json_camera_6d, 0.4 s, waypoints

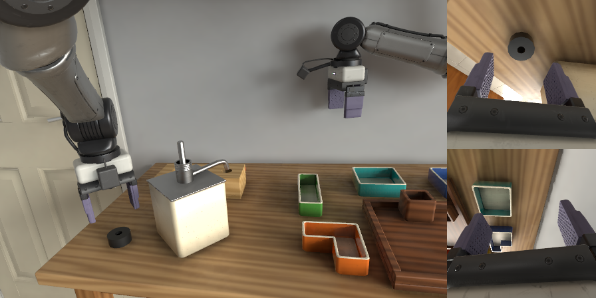R 301 -103 757, 8 94 33, -2 -33 94, 94. L -216 112 589, 8 94 32, 86 -23 45, 71. Base. Camera 361, -8 -94 -33
{"right": {"position": [0.301, -0.103, 0.757], "rotation": [-0.996, 0.086, 0.005, -0.023, -0.330, 0.944], "gripper": 0.094}, "left": {"position": [-0.216, 0.112, 0.589], "rotation": [-0.504, -0.241, 0.829, 0.860, -0.233, 0.454], "gripper": 0.071}, "base": [0.000, 0.000, 0.000]}

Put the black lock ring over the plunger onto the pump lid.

{"right": {"position": [0.300, -0.103, 0.757], "rotation": [-0.996, 0.085, 0.005, -0.023, -0.330, 0.944], "gripper": 0.094}, "left": {"position": [-0.211, 0.159, 0.604], "rotation": [-0.522, -0.238, 0.819, 0.848, -0.243, 0.471], "gripper": 0.071}, "base": [0.000, 0.000, 0.000]}
